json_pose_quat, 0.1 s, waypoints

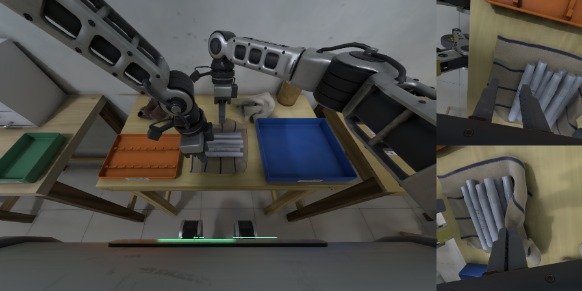R 464 -13 76, -34 0 -94, 94 0 -34, 2. L 332 41 69, -1 -16 -99, 100 -1 0, 30. Base. Head 0 56. Camera 111 0 441, 56 0 -83, 0 -100 0
{"right": {"position": [0.464, -0.013, 0.076], "rotation": [0.123, -0.698, -0.695, 0.123], "gripper": 0.002}, "left": {"position": [0.332, 0.041, 0.069], "rotation": [0.055, 0.707, 0.703, -0.058], "gripper": 0.030}, "base": [0.000, 0.000, 0.000], "head": [-0.001, 0.980]}

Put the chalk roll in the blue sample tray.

{"right": {"position": [0.470, -0.013, 0.075], "rotation": [0.117, -0.699, -0.696, 0.116], "gripper": 0.003}, "left": {"position": [0.327, 0.024, 0.065], "rotation": [0.037, 0.708, 0.704, -0.040]}, "base": [0.000, 0.000, 0.001], "head": [-0.003, 0.978]}
